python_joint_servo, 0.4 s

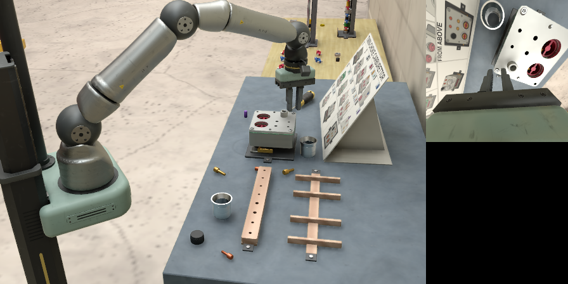R joints 7 44 4 66 -3 70 -82, 680 -60 110, -1 0 -100, -98 19 0, 18. Torso joints 478. Base. Camera -150 -1234 746, 37 80 -47, 90 -44 -4
arm.servo_j([0.128, 0.775, 0.068, 1.150, -0.056, 1.223, -1.436])
arm.gripper.move(0.018)
torso.move(0.478)
base.move(0.000, 0.000, 0.000)

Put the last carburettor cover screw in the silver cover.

arm.servo_j([0.108, 0.797, 0.118, 1.099, -0.116, 1.260, -1.635])
